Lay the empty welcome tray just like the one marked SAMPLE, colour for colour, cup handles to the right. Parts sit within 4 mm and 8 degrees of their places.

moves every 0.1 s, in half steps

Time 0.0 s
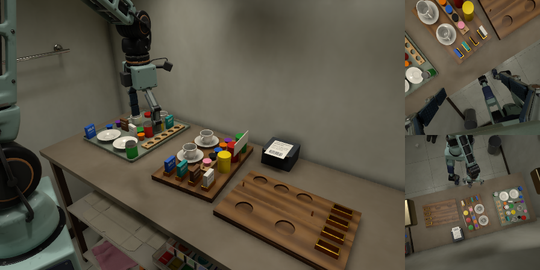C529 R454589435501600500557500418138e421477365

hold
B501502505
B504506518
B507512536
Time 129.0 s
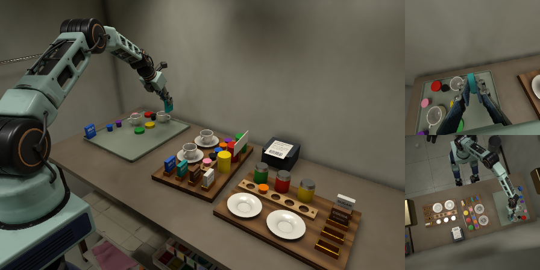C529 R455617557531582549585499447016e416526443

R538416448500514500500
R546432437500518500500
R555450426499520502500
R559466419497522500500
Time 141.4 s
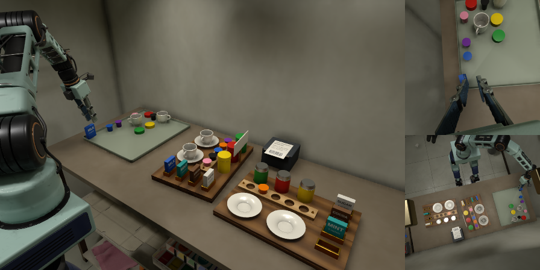C529 R367629534513596524590499456026e378524440

R461528528500490503500
R481524513
R495514503
hold
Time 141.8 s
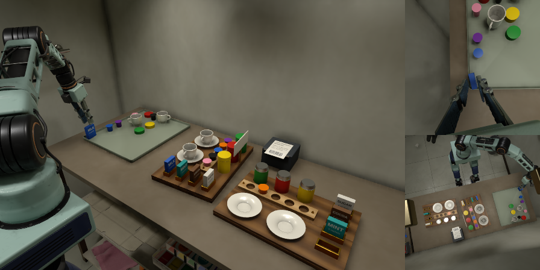C529 R362634538511596524592499460026e377532443

hold
hold
hold
R499512502
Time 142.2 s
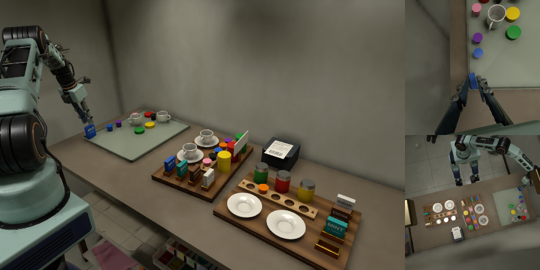C529 R362634538511596524592500460026e377532443

R499524502
R499534502
R502534501
R502528501
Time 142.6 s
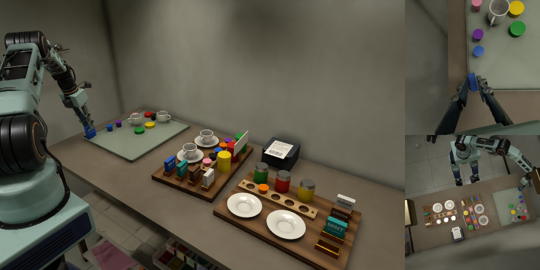C529 R362641538511596524592499460026e376536444

R502516501
R500508500
hold
R500502500
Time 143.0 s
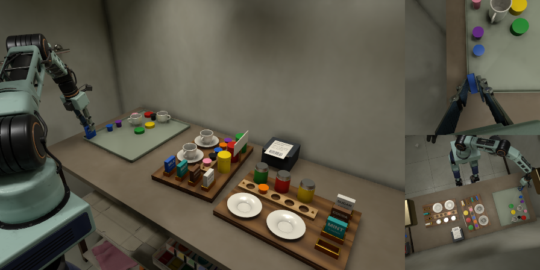C529 R362643539511596524592500460026e376537445

R500500500500500500488
hold
hold
hold
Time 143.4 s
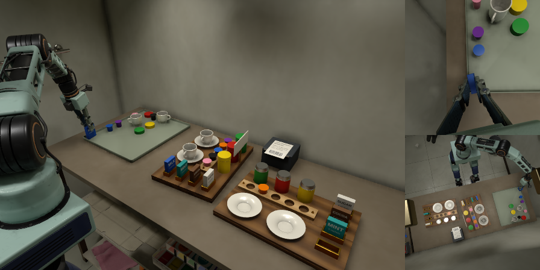C529 R362643539511596524592500460016e376537445

hold
hold
R500488500
R501474498
R505452494
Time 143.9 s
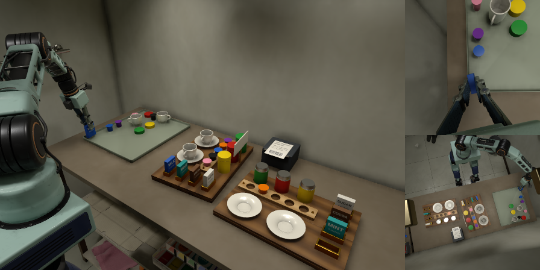C529 R362640538511596524592500460015e376536444

R513434487500502500500
R530422476500508500500
R546422463500512500500e530418467
R563432451500516500500e535416461
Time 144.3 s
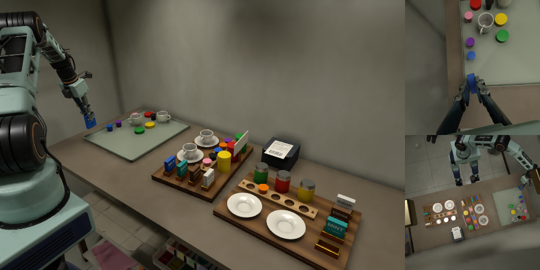C529 R368625533512596524590500456015e380520439

R574450442497518500500e530422457
R579470438497520500500e527432458
R585482435498520499500
R586492433498520499500
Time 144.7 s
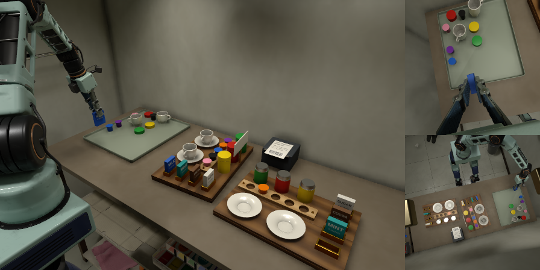C529 R385617520515596522583500444015e387505429

R586496433498522499500
R586500433497522500500
R587500435497520500500
R586500433498520499500
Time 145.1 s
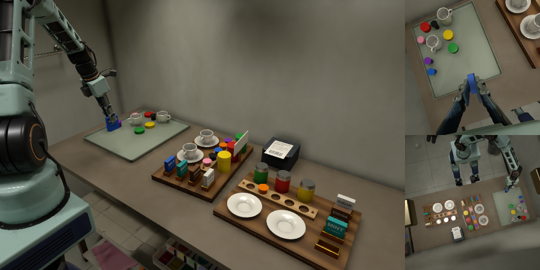C529 R404616506518596519573500432015e393496421

R585500435498522499500
R583502434498522499500
R585502435498520499500
R586500433498520499500
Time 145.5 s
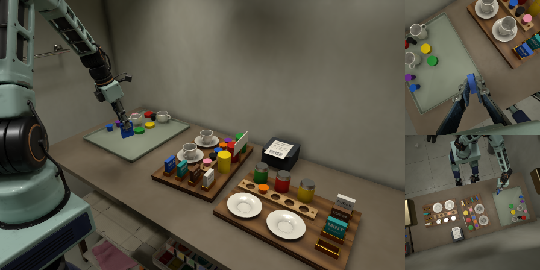C529 R422617491521596516561500421015e398490415

R587498435500522500500
R585500435500522500500
R585500435497520500500
R586500433497520500500
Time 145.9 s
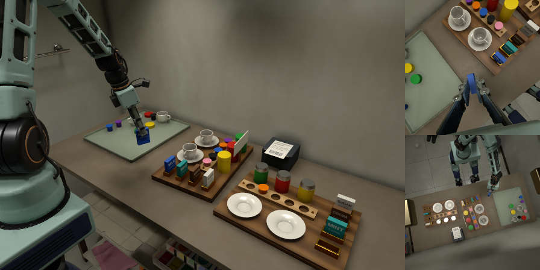C529 R441616477523597513548500412015e404486409

R585500435498520499500
R583500434498520499500
R583500437500520500500
R586500436500522500500
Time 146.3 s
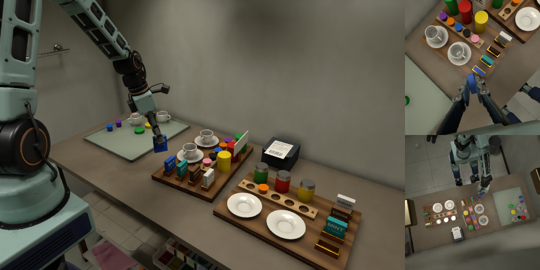C529 R460616462524597509534500406015e411484405

R586500433498522499500
R586500433498522499500
R585500435498520499500
R585500435498520499500
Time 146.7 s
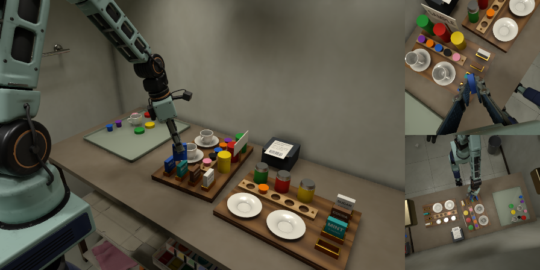C529 R478616447525597504519499402015e418484402

R585500435500520500500
R586498436501520498500
R585498438500520497500
R585500435498522499500
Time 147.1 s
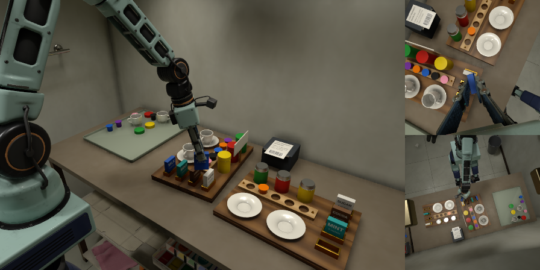C529 R497616433526597501504500400015e427485400

R586500433500522500500
R586500433500520500500
R585500435498520499500
R587500435498522499500
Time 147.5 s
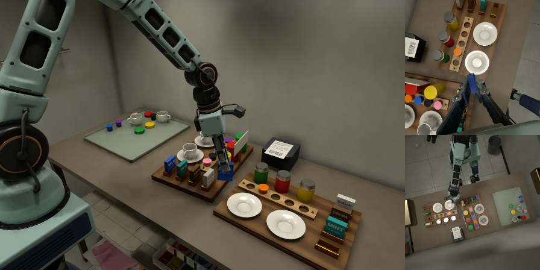C529 R515616418525597496488499401015e437488399

R586500433500522497500
R585498435500520497500
R583498437500520500500
R586500436500520500500
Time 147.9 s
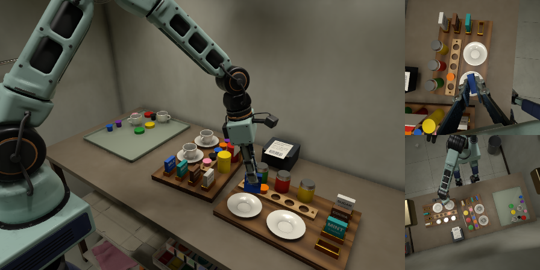C529 R534616404524597492472499404015e449494397

R587500435500520497500
R585500435500520497500
R586500433500520497500
R587506432500522500500
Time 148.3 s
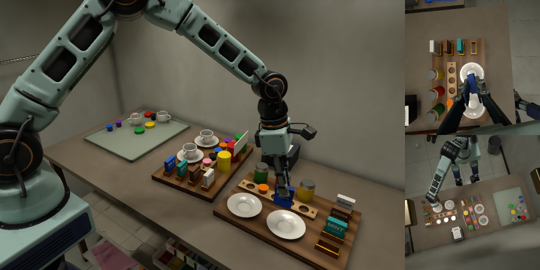C529 R550616391523597488459499409015e461502394

R581508440500520500500
R548506464500510497500
R516502487
R500498500500500497500
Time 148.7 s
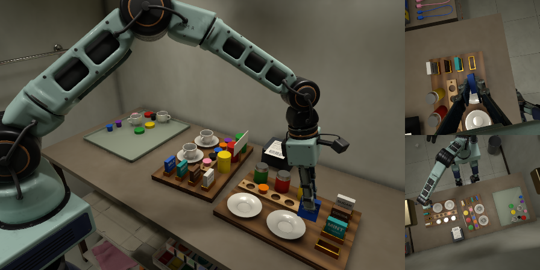C529 R564618381522597486449499414015e469510391

hold
R505502497
R533514475500508500500
R564530454500516500500
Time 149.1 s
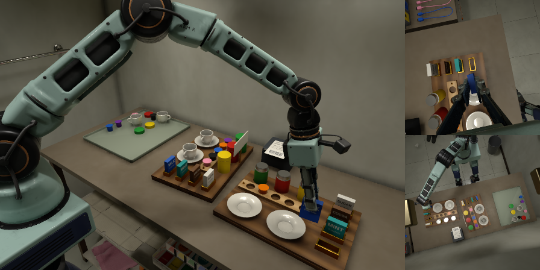C529 R566619379522596485447499415015e472512390

R563548451500516500500
R546556466501510498500
R524544483500506497500
R511532493
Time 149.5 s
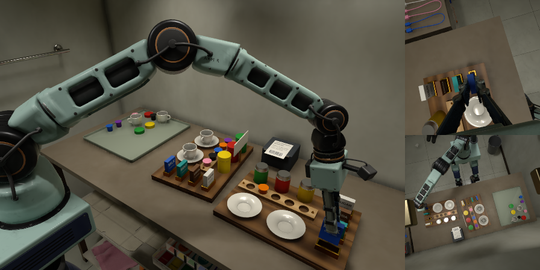C529 R576629371520596483440499420015e481526387

R503516500
R500504500
hold
hold
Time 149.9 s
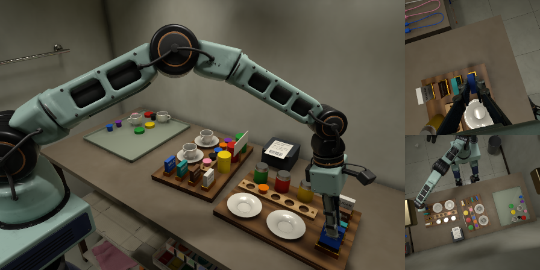C529 R577631370521596483440499420015e482527387

hold
R498508499
R500516497
R500528497
R500532500
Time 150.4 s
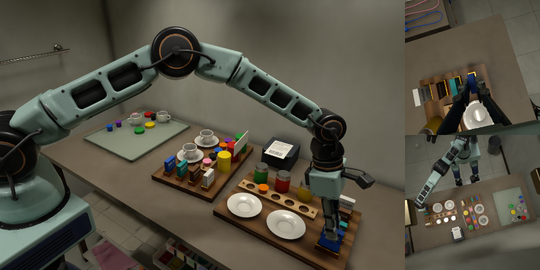C529 R577634370521596483440499420015e482529387

R500526500
R500512500
R500504500
hold
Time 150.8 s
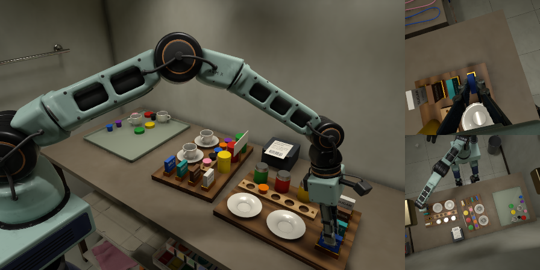C529 R577638370521596483440499420015e483531387

hold
hold
R500500500500500500508
hold
R500498500
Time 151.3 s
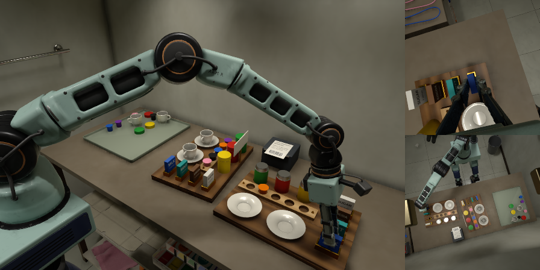C529 R577638370521596483440499420024e483531387

hold
hold
R500496500
R500490500
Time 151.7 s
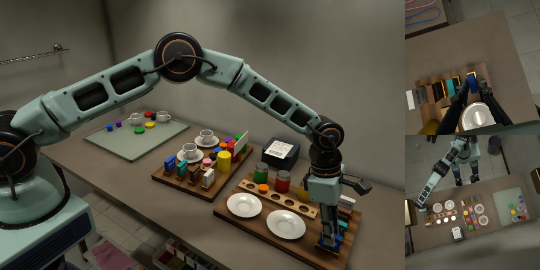C529 R577638370521596483440499420023e483530387

R500476500
R496462505
R478454521500494500500
R454458540500486500500
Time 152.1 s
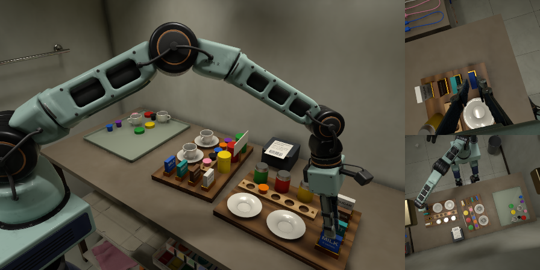C529 R575631372522596483441499419023e480524388

R437468557500480500500
R426482568500478500520
R422492573499476502500
R422496573499476502500
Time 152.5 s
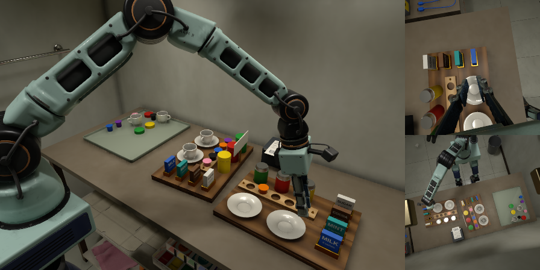C529 R560626386525596487455499410030e469510394

R422500573500476500500
R420500572500476500500
R420500572499476502500
R420500572499478502500
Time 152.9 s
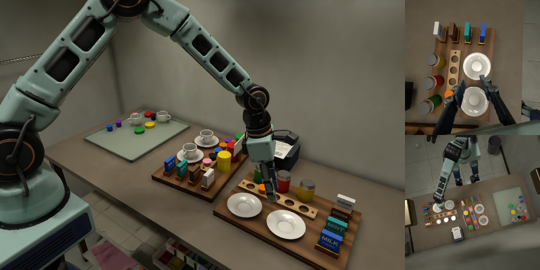C529 R545626400527596491470499404043e457501399

R420502572500478500500
R420500572500476500500
R422500573500476500500
R422500573500476500500
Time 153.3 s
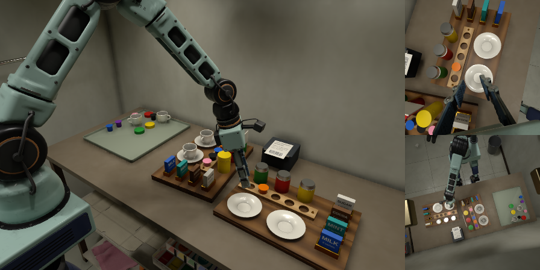C529 R526626418529596496490499400043e446495403

R423500571500476500500
R420500572500476503500
R420502572502476501500
R422502570500476500500
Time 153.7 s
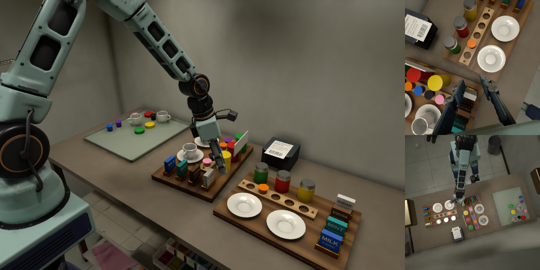C529 R509626434529596502508499400043e436492407

R422500573500476500500
R423500571500476500500
R423500571500476500500
R420500572500476500500
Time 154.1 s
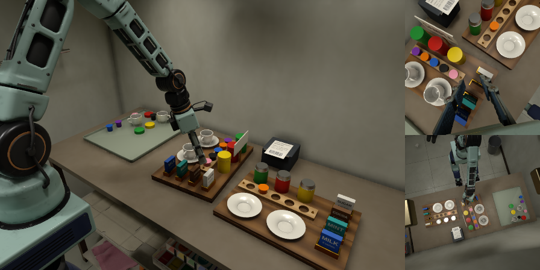C529 R492626450529595507526499404043e426491411

R423500571500476500500
R423500571502476501500
R421500574502476501500
R419500573501476498500
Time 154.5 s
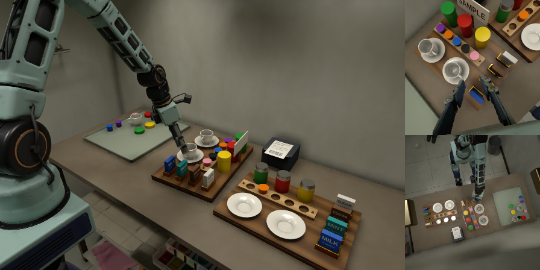C529 R474626466528595512543499410043e418491414

R422500570501476498500
R422500573502476501500
R423500571502476501500
R422500573501476498500
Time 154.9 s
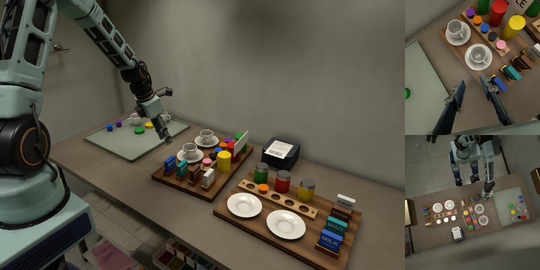C529 R458626482526595518559499419043e410493418

R419500573501476498500
R422500573502476501500
R423500571502476501500
R422500573503476500500
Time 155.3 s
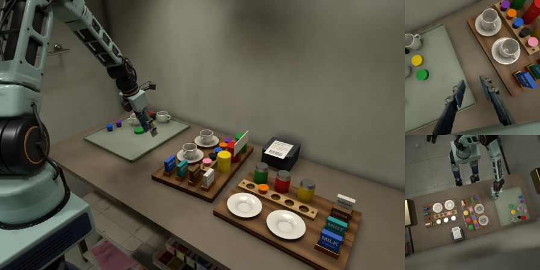C529 R440626498522595522572499431043e404496423

R420500572503476500500
R420500572503474500500e488524524
R422500573501474498500
R421500574501476498500
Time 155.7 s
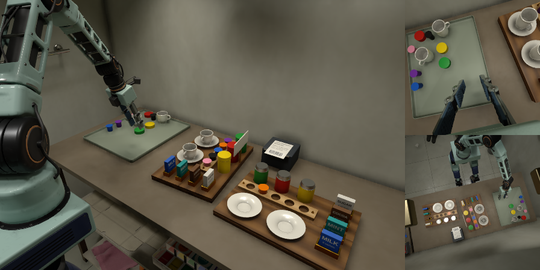C529 R423626514519594527584499445043e400502428

R419500573502476501500
R423500571502476501500
R423500571503476500500
R427502567503478500500
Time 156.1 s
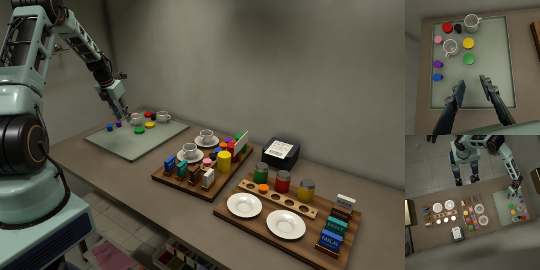C529 R406626530514594530592499461043e396510435

R456502541502486501500
R486500514
hold
hold
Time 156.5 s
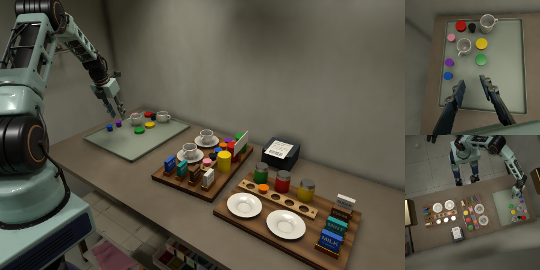C529 R400626535512594531594499467043e395514438

R469506531503490500500
R436514562503480500500
R422528570500476500500
R429538564500478500500
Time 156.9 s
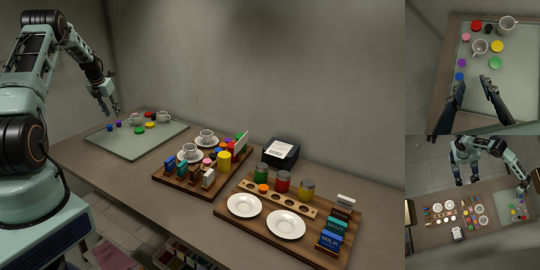C529 R389629545508594533598499479043e393524443

R445550551503484500500
R464558535503488500500
R480550518
R492534509
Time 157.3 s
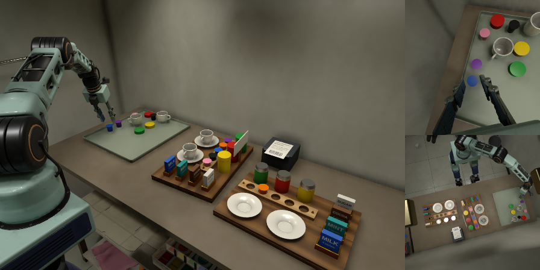C529 R380640553505594534599499488043e390540449

R497514503
R500504500
hold
hold
